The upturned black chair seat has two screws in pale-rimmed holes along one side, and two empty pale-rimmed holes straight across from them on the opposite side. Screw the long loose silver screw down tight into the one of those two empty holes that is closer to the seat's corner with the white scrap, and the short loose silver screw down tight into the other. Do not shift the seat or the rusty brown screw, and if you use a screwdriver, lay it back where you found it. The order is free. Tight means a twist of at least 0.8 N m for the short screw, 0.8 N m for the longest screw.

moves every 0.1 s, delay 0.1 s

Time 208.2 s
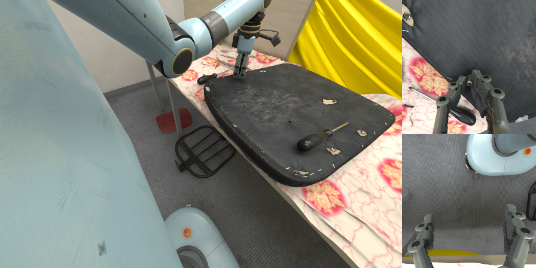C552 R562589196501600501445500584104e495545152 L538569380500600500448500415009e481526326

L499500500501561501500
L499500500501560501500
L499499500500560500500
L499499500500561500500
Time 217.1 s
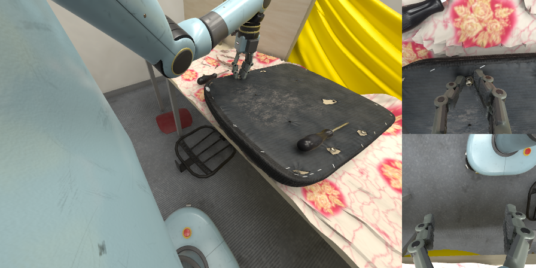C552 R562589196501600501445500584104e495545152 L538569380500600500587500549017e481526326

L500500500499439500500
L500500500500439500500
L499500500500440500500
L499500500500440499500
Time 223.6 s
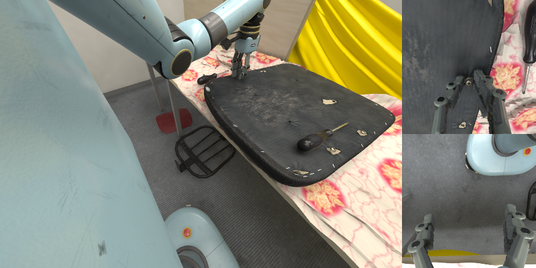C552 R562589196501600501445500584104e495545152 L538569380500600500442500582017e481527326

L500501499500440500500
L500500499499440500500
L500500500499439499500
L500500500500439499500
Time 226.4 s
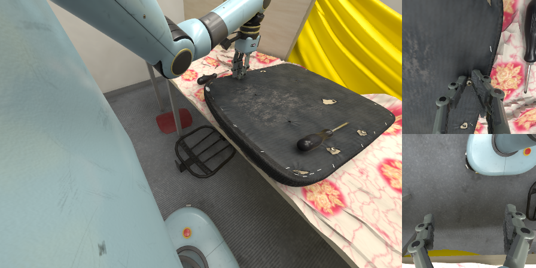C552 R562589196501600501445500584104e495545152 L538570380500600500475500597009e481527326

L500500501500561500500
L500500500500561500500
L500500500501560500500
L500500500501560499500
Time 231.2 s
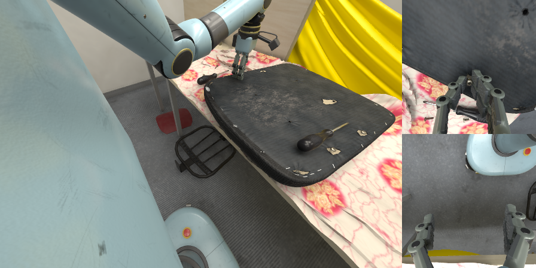C552 R562589196501600501445500584104e495545152 L538570380500600500423500437009e481526326

L499500500501560500500
L499500500501560501500
L499500500501561501500
L499500500501561500500
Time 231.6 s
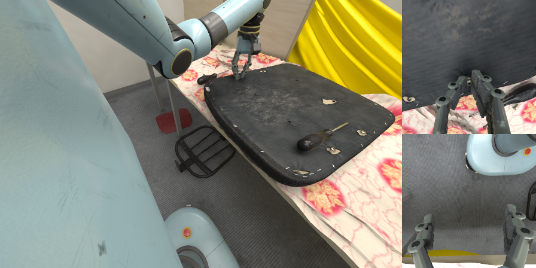C552 R562589196501600501445500584104e495545152 L538570380500600500402500520010e481527326

L499500500500561500500
L499500500501561500500
L500500500501561500500
L500500501501561500500
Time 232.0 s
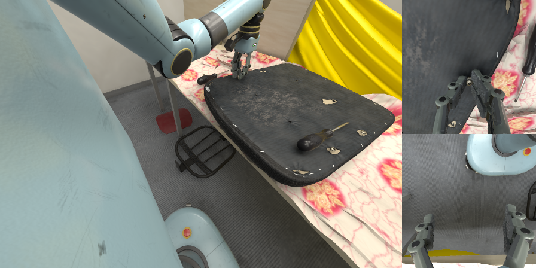C552 R562589196501600501445500584104e495545152 L538570380501600500454500589010e481527326

L500500501501561500500
L500500500501560500500
L500500500501560500500
L500500500500561500500
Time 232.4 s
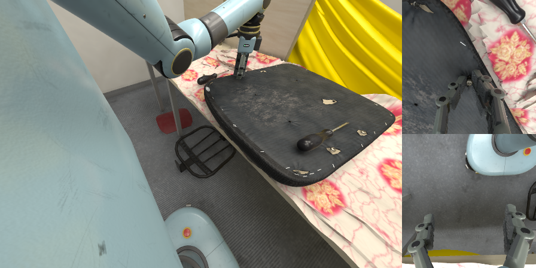C552 R562589196501600501445500584104e495545152 L538570380500600500540500592010e481526326

L500500500500561500500
L500500500501561499500
L500500500501561499500
L500500500500561500500
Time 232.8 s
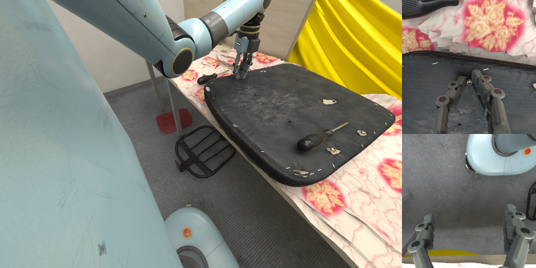C552 R562589196501600501445500584104e495545152 L538570380500600500597500526010e481526326

L500500500500561500500
L500500500500557500500
L500500500500536500500
hold
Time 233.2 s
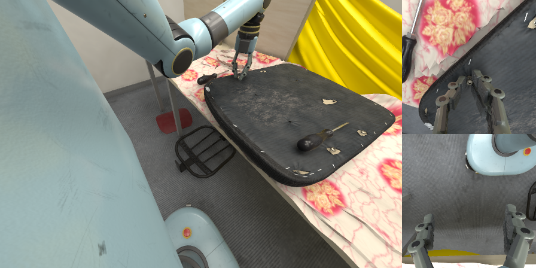C552 R562589196501600501445500584104e495545152 L538570380499600500584500446010e481526326

L500500499500502499500
hold
L500500499500500500500
hold
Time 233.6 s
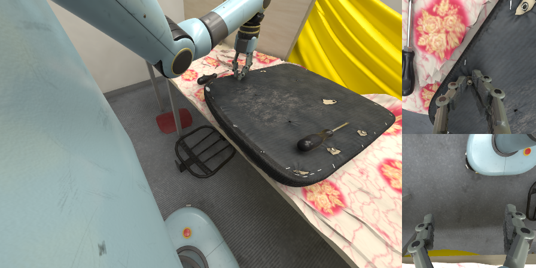C552 R562589196501600501445500584104e495545152 L538570380500600500582500442010e481526326

hold
L500500499500475500507
L500500499500451500500
L500500500500440499500
L500500501500439499500
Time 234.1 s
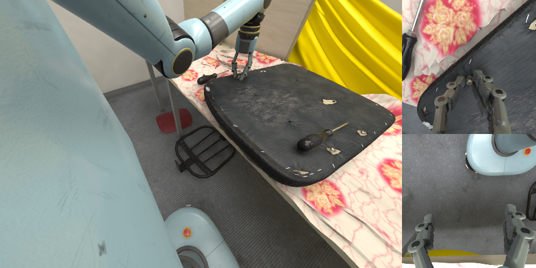C552 R562589196501600501445500584104e495545152 L538569380500600500599500484017e481526326

L500500500499439500500
L500500499499440500500
L500500499500440500500
L500500500500439500500
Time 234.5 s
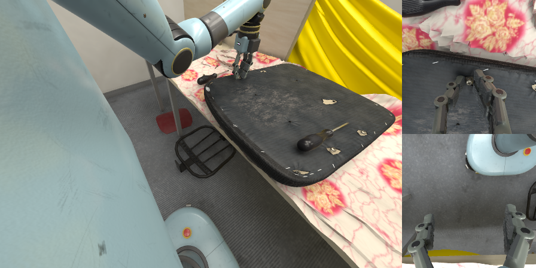C552 R562589196501600501445500584104e495545152 L538569380500600500574500567017e481526326

L500500500499439499500
L500500500499440499500
L500500500500440500500
L500500500500439500500
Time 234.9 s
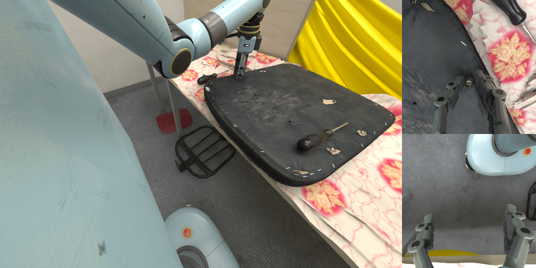C552 R562589196501600501445500584104e495545152 L538569380501600500495500600017e481527326

L500500500499439500500
L500500500499439500500
L500500500500439500500
L500500499500440500500
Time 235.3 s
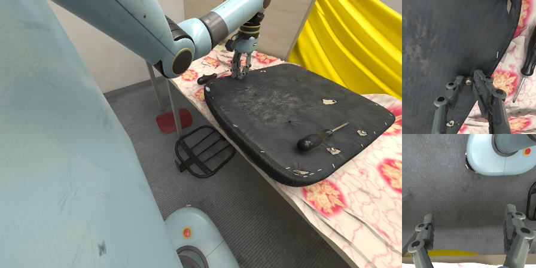C552 R562589196501600501445500584104e495545152 L538569380500600500419500558017e481526326

L500500499500440499500
L500500500500439499500
L500500500500439499500
L500501500499440500500
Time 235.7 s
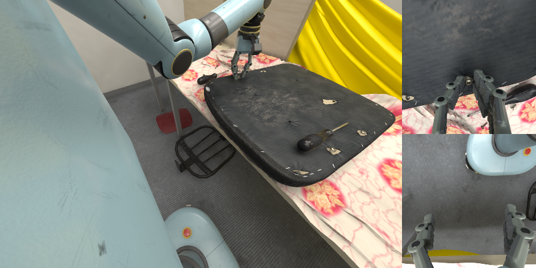C552 R562589196501600501445500584104e495545152 L538569380500600501404500473017e481527326

L500501500499440500500
L500500500500439500500
L501500499500439499500
L501500500500439499500
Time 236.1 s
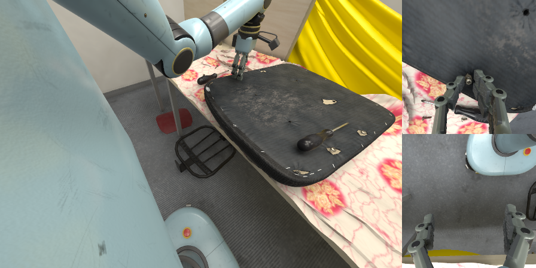C552 R562589196501600501445500584104e495545152 L538569380499600500460500408017e481526326

L500500500500439500500
L500500500500448500492
L500500500500489500500
L499500500500533500500
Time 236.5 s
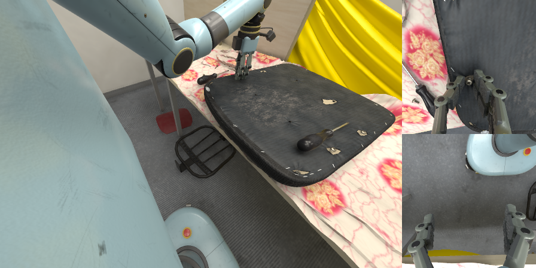C552 R562589196501600501445500584104e495545152 L538570380500600500535500406011e481526326

L500500499500556500500
L500500499501561500500
L500500499501561500497
L499500499500561500506
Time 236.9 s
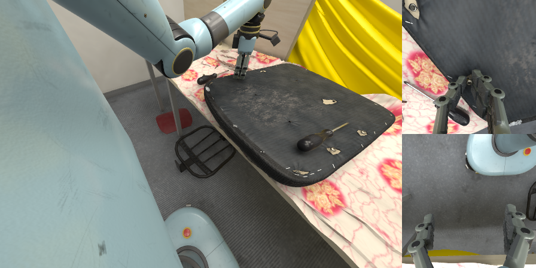C552 R562589196501600501445500584104e495545152 L538570380500600500458500409010e481526326

L499500500500561500500
L499500500501561500500
L499500500501561500500
L499500500501561500500
